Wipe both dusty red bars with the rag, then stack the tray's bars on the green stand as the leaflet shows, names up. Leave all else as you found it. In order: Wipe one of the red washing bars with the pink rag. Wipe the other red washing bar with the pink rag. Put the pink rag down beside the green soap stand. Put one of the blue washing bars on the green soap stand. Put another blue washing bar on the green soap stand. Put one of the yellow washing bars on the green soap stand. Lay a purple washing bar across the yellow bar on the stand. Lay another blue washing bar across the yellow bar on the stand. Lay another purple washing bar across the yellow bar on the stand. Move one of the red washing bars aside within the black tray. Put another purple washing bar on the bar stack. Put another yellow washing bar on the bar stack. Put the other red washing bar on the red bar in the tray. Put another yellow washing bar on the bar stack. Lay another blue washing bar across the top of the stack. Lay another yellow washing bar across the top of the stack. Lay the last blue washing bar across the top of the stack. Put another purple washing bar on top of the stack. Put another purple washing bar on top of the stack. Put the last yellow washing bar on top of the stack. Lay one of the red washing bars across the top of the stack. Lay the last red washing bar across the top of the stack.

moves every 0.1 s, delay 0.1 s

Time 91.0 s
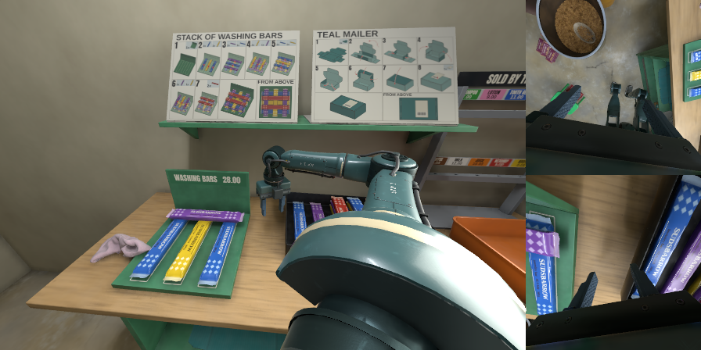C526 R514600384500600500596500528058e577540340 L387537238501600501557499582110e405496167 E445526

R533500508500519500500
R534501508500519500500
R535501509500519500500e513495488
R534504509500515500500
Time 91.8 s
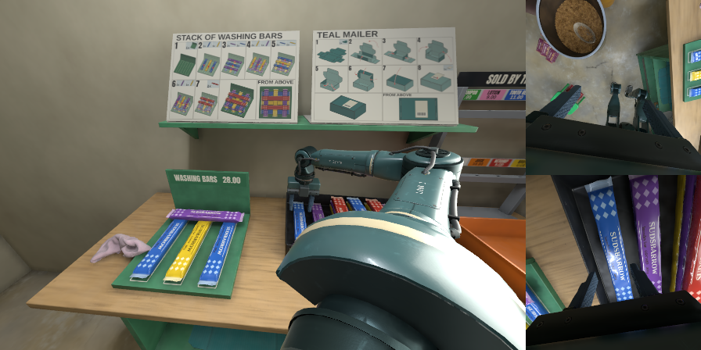C526 R538603390500600500599500487058e585536332 L387537238500600501557499582110e405496167 E445526

R500506500
R499503500
R499502500
R500502500
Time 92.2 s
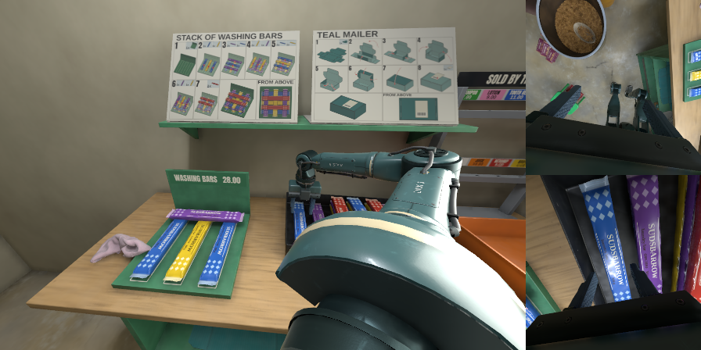C526 R539606390500600500599500487058e585536333 L387537238501600501557499582110e405496167 E445526

hold
hold
hold
R500506499
R500514499
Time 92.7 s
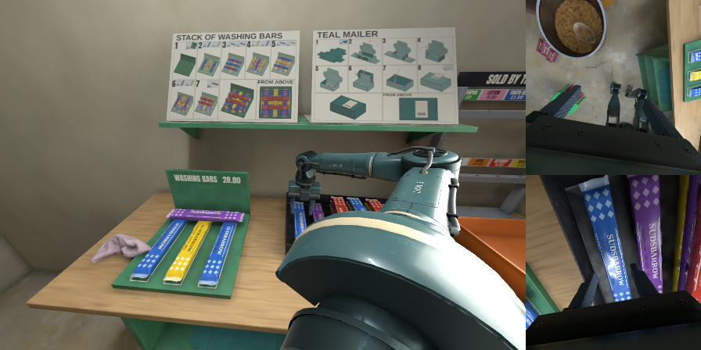C526 R539606390500600500599500487058e585536333 L387537238501600501557499582110e405496167 E445526

R500526499500500501500
R500533499
R501531499
R500522500
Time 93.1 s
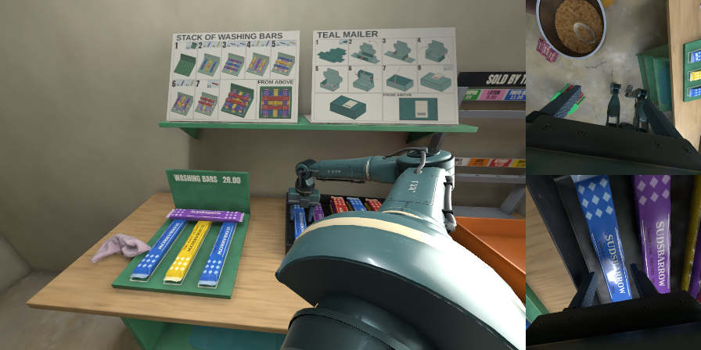C526 R539617390500600500599500487058e583537335 L387537238501600501557499582110e405496167 E445526

R500511500
hold
hold
R500500500
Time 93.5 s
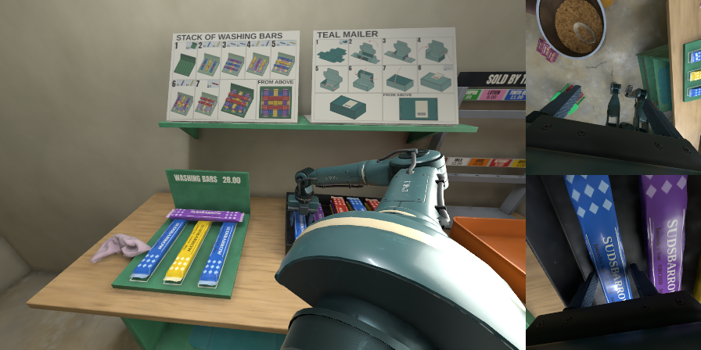C526 R539622390500600500599500487058e582537335 L387537238501600501557499582110e405496167 E445526

R500500500500500500460
R500500500500500500460
R500500500500500500460
R500500500500500500460
R500500500500500500490
